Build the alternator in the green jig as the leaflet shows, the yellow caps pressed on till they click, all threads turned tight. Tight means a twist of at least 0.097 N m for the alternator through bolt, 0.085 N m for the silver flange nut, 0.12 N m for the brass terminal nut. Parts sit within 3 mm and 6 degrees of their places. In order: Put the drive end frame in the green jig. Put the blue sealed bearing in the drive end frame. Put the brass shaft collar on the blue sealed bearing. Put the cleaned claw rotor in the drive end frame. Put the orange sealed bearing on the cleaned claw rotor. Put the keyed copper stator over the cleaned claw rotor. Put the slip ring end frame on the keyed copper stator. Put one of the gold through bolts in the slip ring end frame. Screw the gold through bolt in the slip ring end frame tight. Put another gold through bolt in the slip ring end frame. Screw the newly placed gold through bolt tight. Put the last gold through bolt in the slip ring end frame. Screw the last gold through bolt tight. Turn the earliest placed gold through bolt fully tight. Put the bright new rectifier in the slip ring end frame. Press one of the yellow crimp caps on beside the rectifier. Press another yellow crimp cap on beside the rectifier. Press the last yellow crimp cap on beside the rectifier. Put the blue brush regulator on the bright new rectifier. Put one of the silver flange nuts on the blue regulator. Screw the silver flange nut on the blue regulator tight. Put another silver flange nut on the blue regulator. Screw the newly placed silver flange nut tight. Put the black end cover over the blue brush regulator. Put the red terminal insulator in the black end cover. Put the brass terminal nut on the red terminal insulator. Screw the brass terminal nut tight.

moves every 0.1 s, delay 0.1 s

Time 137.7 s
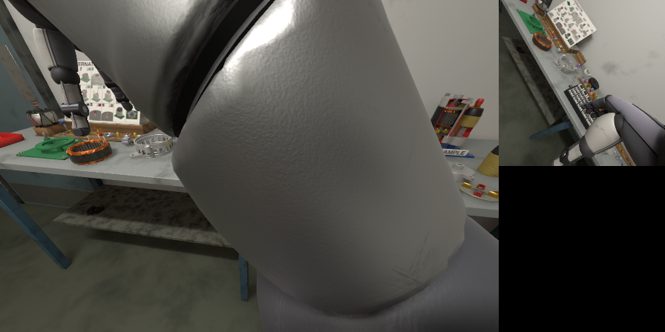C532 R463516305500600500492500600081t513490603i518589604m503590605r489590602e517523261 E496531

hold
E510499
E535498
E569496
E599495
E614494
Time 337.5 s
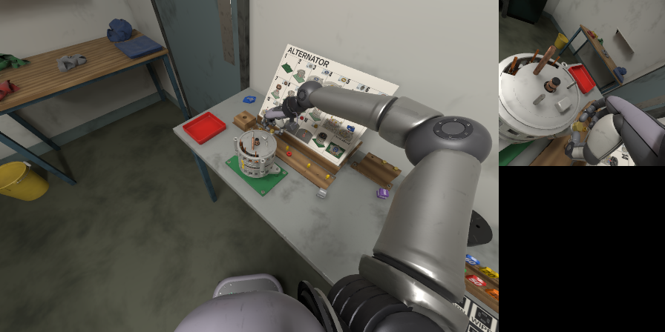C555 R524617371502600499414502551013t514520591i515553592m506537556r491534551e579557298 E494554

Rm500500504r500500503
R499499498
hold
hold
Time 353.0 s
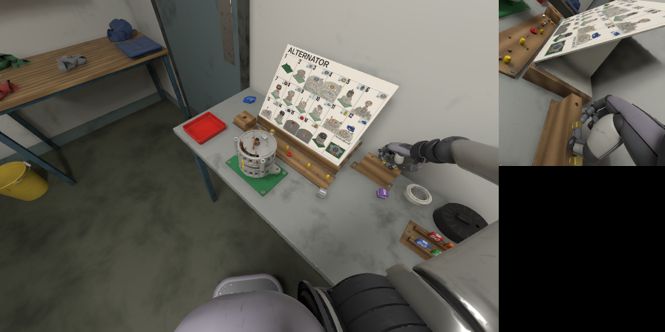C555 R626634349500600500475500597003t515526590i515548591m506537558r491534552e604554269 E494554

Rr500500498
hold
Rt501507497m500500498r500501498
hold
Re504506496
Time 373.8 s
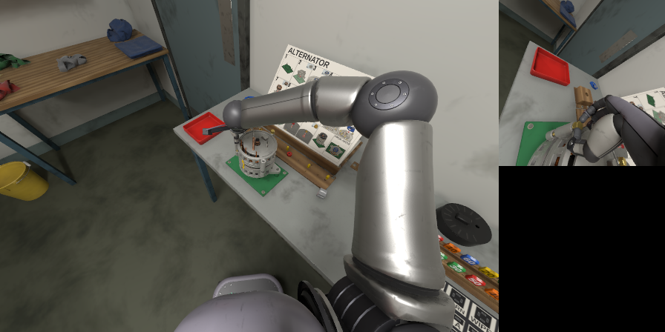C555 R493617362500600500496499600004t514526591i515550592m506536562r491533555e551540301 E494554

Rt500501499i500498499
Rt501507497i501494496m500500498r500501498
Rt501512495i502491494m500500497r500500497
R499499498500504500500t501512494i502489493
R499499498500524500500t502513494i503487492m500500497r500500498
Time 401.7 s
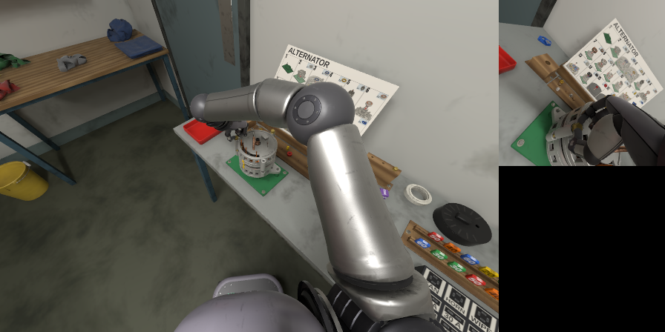C555 R493617362500600500584500554003t513526590i516547592m506536554r492534549e527546303 E494554

R499500500500449500500t500497500i500502500e536474496
R500500499500432500500t501496500i500503500
R500499498499428500500t500495500i500504500e558478495
R500499498500431500500t501504500i500496499m499500507r500500505
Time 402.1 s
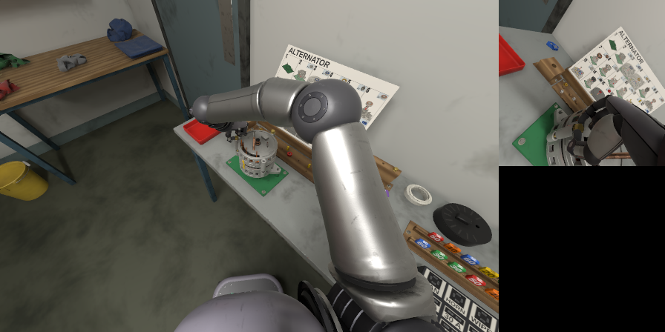C555 R493617363500600500564500577007t513524590i515549592m506536556r492534550e533542302 E494554

R499498498500450500500t501505500i500494499
R499499498501471500500t501504500
Rt500499500i500499499
R498499499500497500500t500503498i501494496m500500499r500500499
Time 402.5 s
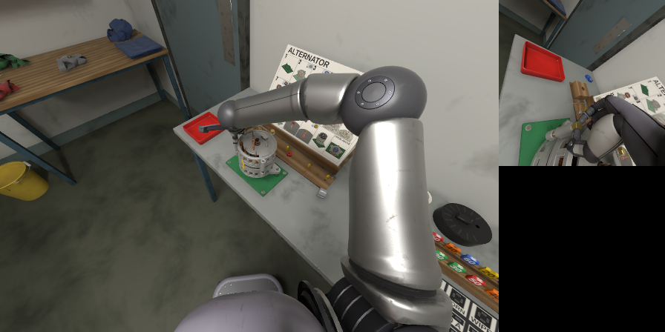C555 R493617362500600500507500600004t514525591i515548593m505536562r492534555e547539301 E494554

Rt501508495i502490493m500500497r500500497
R499499499500504500500t502512494i503487492
R499499498500523500500m500500497e483502502
R499499498500545500500t501512495i503486492m500500497r500500498
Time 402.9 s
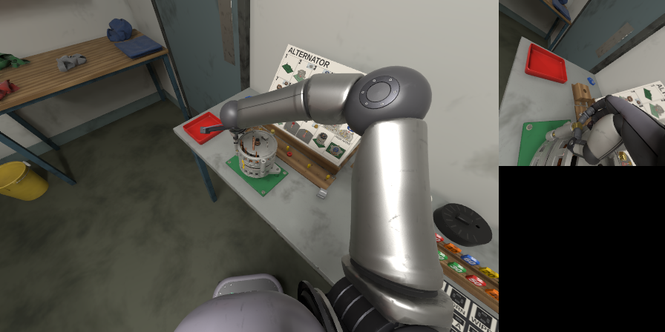C555 R493617362500600500505500600003t514526590i515547592m505536560r492534553e548539300 E494554

R499499498500563500500r500500498
R498499498500570500500m500500497r500500498e445521506
R498499499501573500500r500500498
R498500498500566500500t501510496i502489494
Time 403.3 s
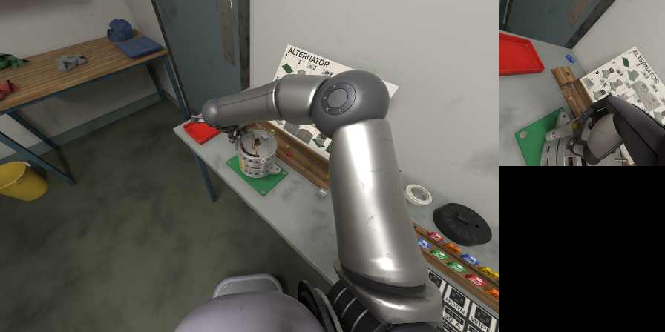C555 R493617362500600500558500582003t514526591i515547593m505536557r492534551e535541302 E494554

R498500499500529500500t501503499i501496498m500500501r500500501e478517503
R498500500500485499500t501499500i499501500
R499500500500449500500t501497500i498502500e537474496
R500500499500433500500t501496500i499504500
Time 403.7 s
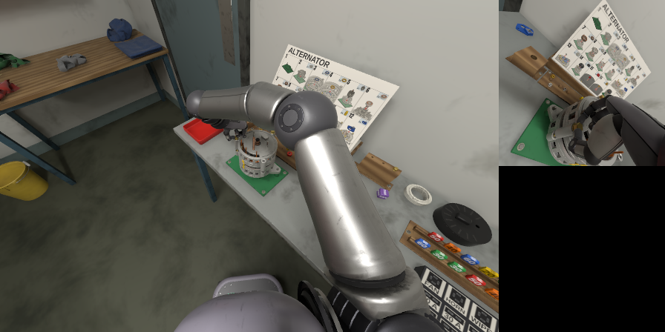C555 R493617362500600500587500549003t513526591i516547593m505536556r492534551e526547303 E494554

R500499498500428500500t500495500i499504499e558478495
R499499498500431500500t501505500i501497499m500500506r500500504
R499499498500449500500t501505500i501494499
Rr500500504
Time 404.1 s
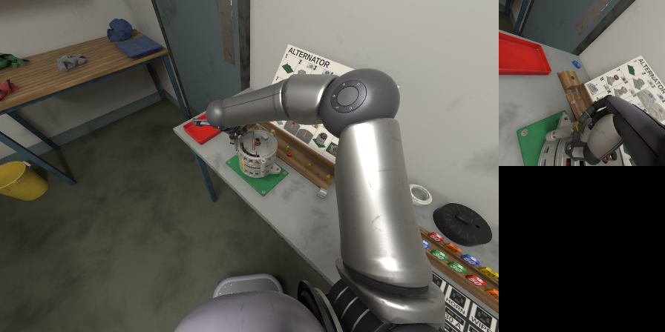C555 R493617363500600500529500596009t514522591i515551592m505536558r492534552e542539301 E494554

R499499499t500499499i500499499
Rt500503497i501494496m500501499r500500499
Rt501508495i502490493m500500497r500500497
R499499499500504500500t501512495i502487492
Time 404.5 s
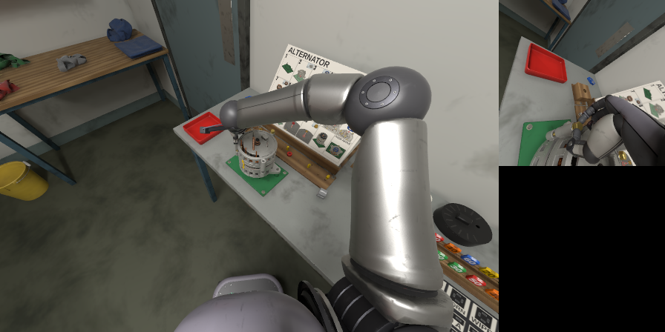C555 R493617362500600500505500600005t514525590i515548592m505536562r492534555e548539301 E494554

R499499498500523500500i503488492m500500497r500500498
R499499499500545500500t501512495i503486491m500500497r500500498e464504503
R499499499500562500500r500500498
R499499498501570500500m500500497r500500498e447521506
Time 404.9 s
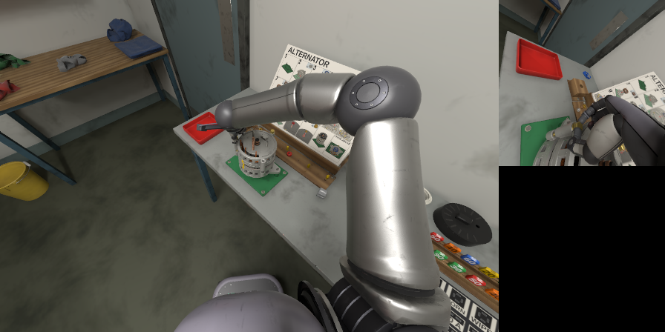C555 R493617362500600500524501597003t515526590i515547592m505536558r492534552e543539301 E494554

R499499499501572500500
R498499499501566500500t501510496i502489494r500500498
R498499499500528500500t501503499i501496498m500500501r500501500
R498499500500485500500t501499500i500501500r500500501e510492499
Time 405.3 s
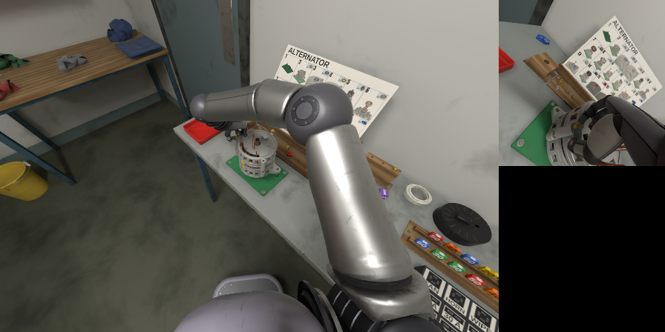C555 R493617362500600500585500553003t514526590i516547592m505536555r492534550e527546303 E494554

R499500500500449500500t501497500i499502500
R500500500500433500500t501496500i499504500m500500501e551472495
R500499499500428500500t500495500i499504500
R499499498500431499500t500505500i500494499m500500506r500500505e557488496
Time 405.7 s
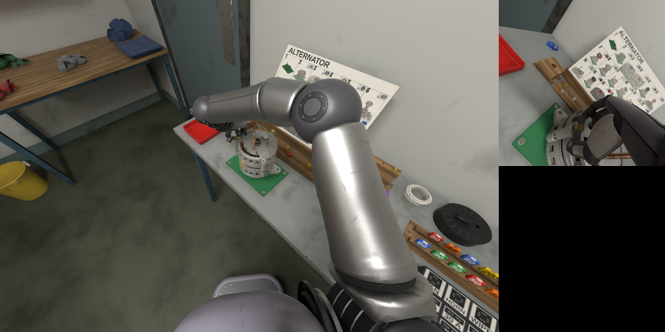C555 R493617363500600500564500577007t514523590i516549593m505536557r492534551e533542302 E494554

R499499497500449500500t500505500i500494499
Rt500504500i501494499
R499499499500489500500t500500499i501497498
Rt501505497i502492495m500500498r500500498
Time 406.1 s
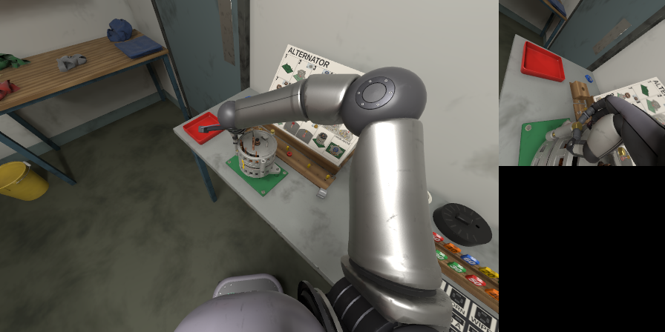C555 R493617362500600500507500600004t514525591i515548593m505536562r492534555e547539301 E494554

Rt501510495i502488492
R499499498500504500500t501511495i502487492m500500497
R499499498500523500500t501512494i502486491m500500497r500500498
R499499498500545500500r500500498
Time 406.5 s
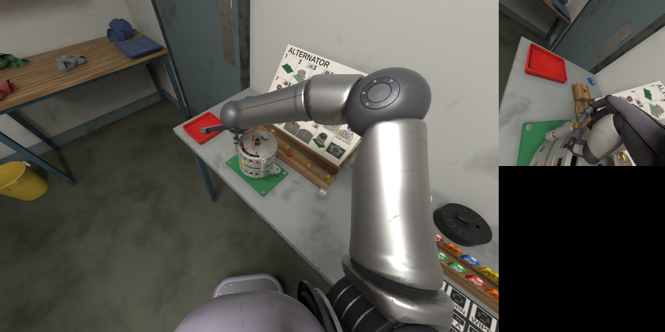C555 R493617362500600500505500600003t515526590i517547592m505536560r492534554e548539301 E494554

R499499498500563500500m500500497r500500498e449510504
R499499498500571500500r500500498
R499499499501573500500
R498499499501566500500t501509496i502489493m500500498e452536506
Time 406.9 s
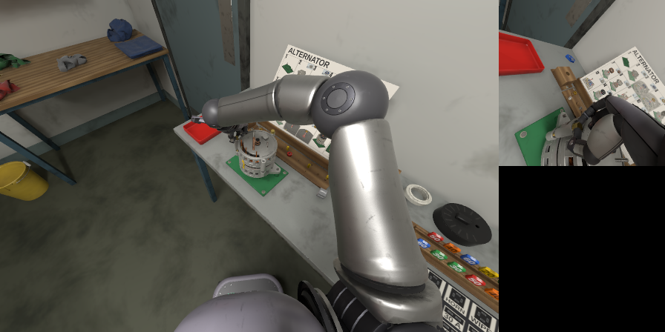C555 R493617362500600500558500582003t514526590i515547593m505536557r492534551e535541302 E494554

R498499499501528500500t501503499i501496498m500501500
R499499500500484500500t501499500i500501500m500500501r500500501
R499500500499449500500t501497500i499502500e537474495
R500500499499433500500t501496500i499504500
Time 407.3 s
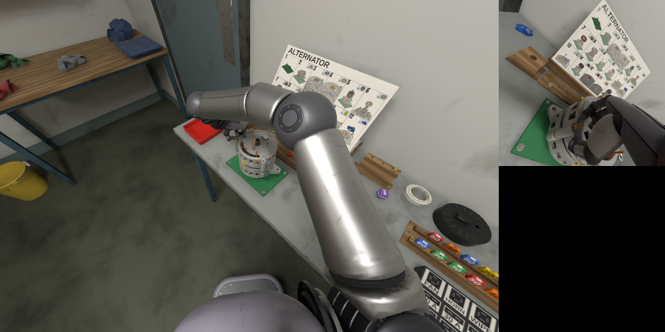C555 R493617362500600501587500549004t513526590i516547593m505537556r492534551e526547303 E494554

R500499499500428500500t500495500i499504500e557479495
R500499498500430500500i499507499m500500503r500500502
R499499498500449500500t500499500i499505499m500500504r500500503
Rt500503500m500500504r500500503
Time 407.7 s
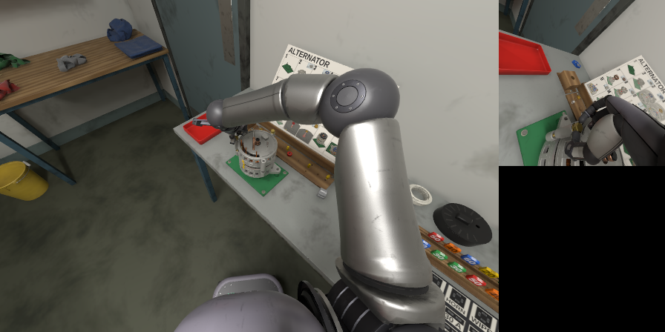C555 R493617363500600500529500596011t514520590i515552593m505536557r492534552e542539301 E494554

Rm500500503
R498499499r500500501
Ri500499500
R500499499500500500500t500501500
